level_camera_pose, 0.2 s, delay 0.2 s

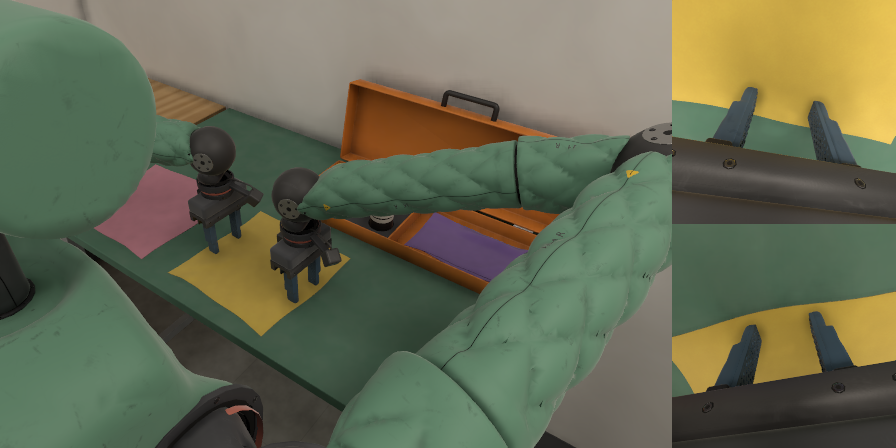R -52 700 683, 1 100 -1, -62 0 -79, 48. L -218 700 815, 0 100 0, -62 0 -79, 51. Camera 714, 1 63 78, 100 -1 0
R487675421501600499438500421048 L445675454500600500438500421051

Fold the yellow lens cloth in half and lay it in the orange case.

R487676421501600500438500421044 L445676454500600500438500421042
